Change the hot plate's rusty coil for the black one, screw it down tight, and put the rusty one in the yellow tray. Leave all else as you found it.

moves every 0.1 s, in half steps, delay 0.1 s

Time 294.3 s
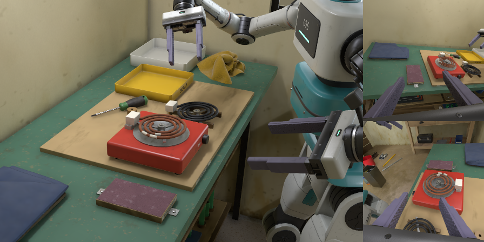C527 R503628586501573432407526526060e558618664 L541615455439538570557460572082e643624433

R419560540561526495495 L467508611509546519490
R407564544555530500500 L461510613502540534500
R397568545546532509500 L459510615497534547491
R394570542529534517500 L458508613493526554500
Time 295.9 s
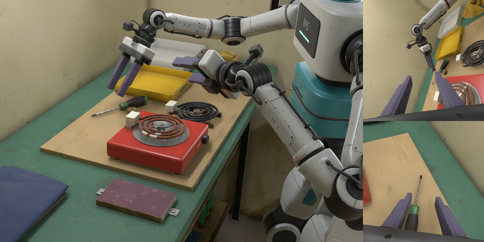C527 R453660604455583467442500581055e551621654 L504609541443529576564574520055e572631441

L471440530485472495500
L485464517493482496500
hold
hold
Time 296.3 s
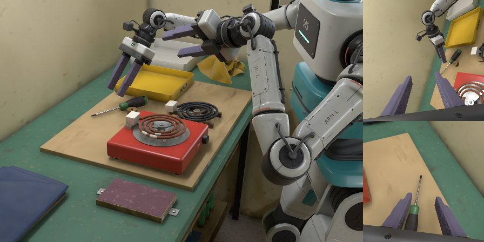C527 R453660604455583467442500581055e551621654 L498598548431538562562575524055e555625453

L500500500500500500500
hold
L500500500
R500510494500502500489
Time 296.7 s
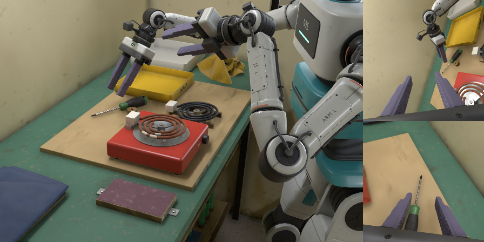C527 R453660604455583467442500581055e551621654 L498598547431538562562575524055e555625453

R499530487
R499544482500504500481
R498550480
R499542482500502500500
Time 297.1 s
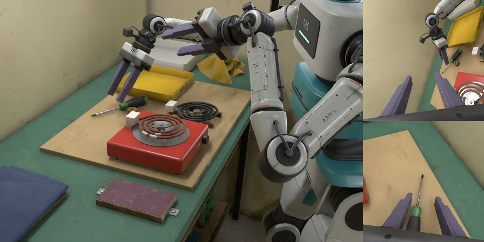C527 R453667601454583468443500582036e552624652 L498598547431538562562575524055e555625453

R499530487500502500500
R500518492
R500508497
hold
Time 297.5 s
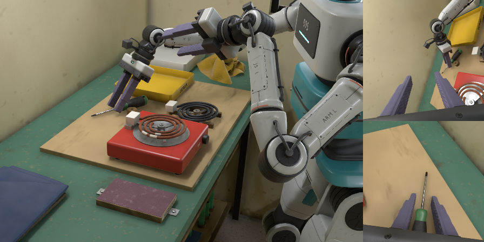C527 R453673598454583469444500583036e552626650 L498598547431538562562575524055e555625452

R500500500500500500464
hold
hold
hold
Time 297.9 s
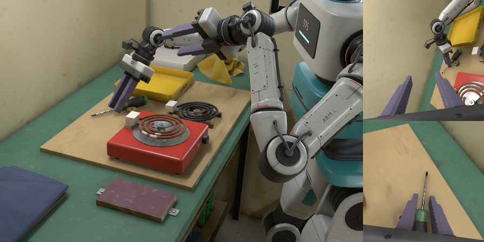C527 R452673598454583469444500583006e552626650 L498598547431538562562575524055e555625452

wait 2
R500498500
R499488501
R499474501
R500460500
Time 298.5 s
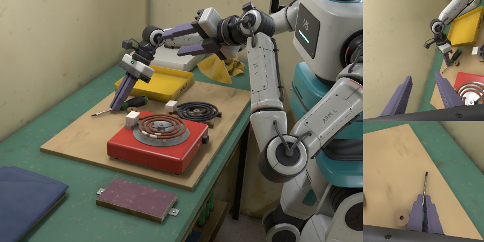C527 R452671598454583469444500583005e551625650 L498598547431538562562575524055e555625452

R501456501
R500460500
R500472500
R501486499
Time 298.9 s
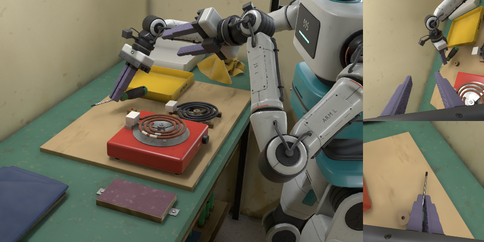C527 R452662599454583469444500583005e550622651 L498598547431538562562575524055e555625452

hold
R500498500
hold
R500496500499502501500
R500478497497504500500
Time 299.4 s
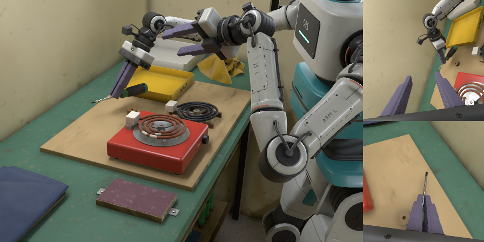C527 R453662599454583469444500583005e550622652 L498598547431538562562575524055e555625452

R502458496493508498500
R505440487483524494500
R509438480473540492500
R509440475466548490500
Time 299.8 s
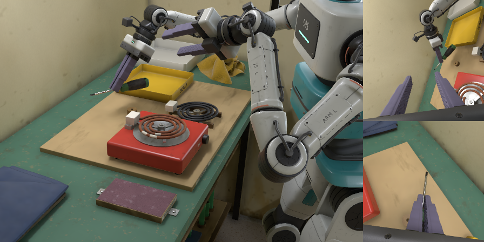C527 R453650596450580467460513591005e549620652 L498598547431538562562575524055e555625452

R509448475464548490500
R509454475464548490500
R509458475464550490500e503520486
R508458476464550490500
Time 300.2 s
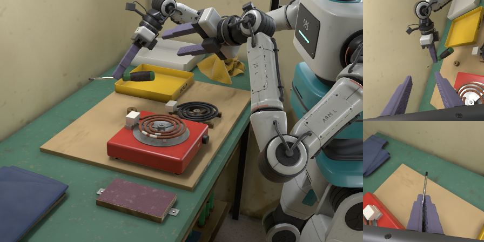C527 R456639590443575465497540592005e550623651 L498598547431538562562575524055e555625452

R509458478464550490500
R509458478464550490500
R509458478464550490500 L499500501
R509458478462550489500 L488506508
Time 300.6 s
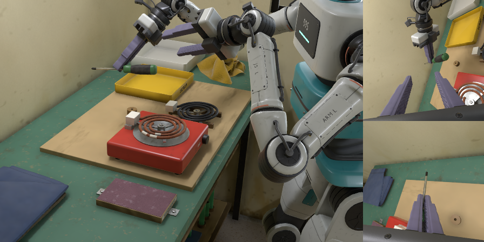C527 R457631586437570468528560575005e549626646 L498598547431538562562575524055e555625453

R511460479464550490500 L477512519
R509462480466550490500 L465520530
R508464482466546490500 L455522534
R508470485473534492500e487494474 L461520531
